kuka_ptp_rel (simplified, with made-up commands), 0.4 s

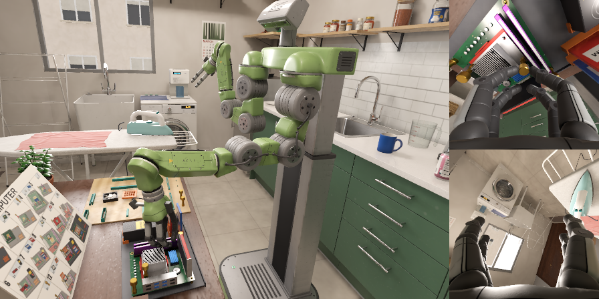R joints 72 -6 96 76 116 152 -3, 222 -631 1237, 24 -75 -62, 74 56 -39, 126, tips 18 -74 147, 18 74 147, -18 74 147, -18 -74 147. L joints 10 9 72 17 47 -137 95, 534 295 838, -18 5 -98, -58 -81 6, 15, tips 18 15 147, 18 -17 147, -18 -12 147, -18 12 146. Torso joints 650. Base. Camera 578 986 1381, -28 -90 -34, -96 29 4

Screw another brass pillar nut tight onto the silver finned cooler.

L: PTP_REL {A1 -2.04, A2 -3.95, A3 -5.79, A4 15.44, A5 -5.62, A6 0.61, A7 -45.86}
L: GRIP(0.0)
L: SET_thumb({thumb_x 0.1, thumb_y -11.3, thumb_z -3.2})
L: SET_index({index_x 0.0, index_y 15.2, index_z -5.5})
L: SET_middle({middle_x 0.0, middle_y 11.1, middle_z -5.2})
L: SET_ring({ring_x 0.0, ring_y -9.4, ring_z -5.1})
